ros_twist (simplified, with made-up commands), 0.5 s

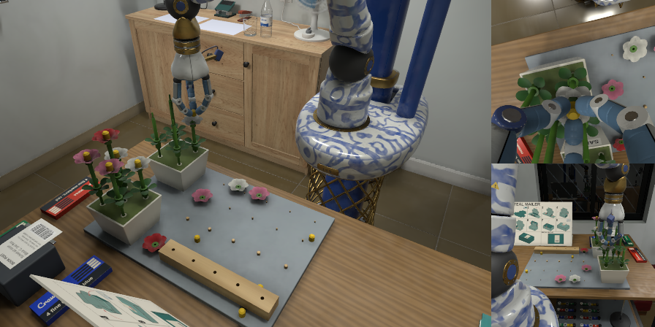R 363 -286 998, 0 0 -100, 68 74 0, 10, tips 0 -12 147, 10 5 147, -13 8 146. Base. Camera 968 263 1426, -67 -44 -60, -54 84 -1

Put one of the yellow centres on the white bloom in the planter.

twist: {linear: {x: 0.012, y: -0.002, z: -0.022}, angular: {x: 0.00, y: 0.00, z: 0.00}}
gripper: {position: 0.000}
thumb: {thumb_x: 0.000, thumb_y: 0.000, thumb_z: 0.000}
index: {index_x: 0.000, index_y: 0.000, index_z: 0.000}
middle: {middle_x: -0.002, middle_y: -0.001, middle_z: 0.001}
cmd_vel: {linear: {x: 0.000, y: 0.000}, angular: {z: 0.000}}
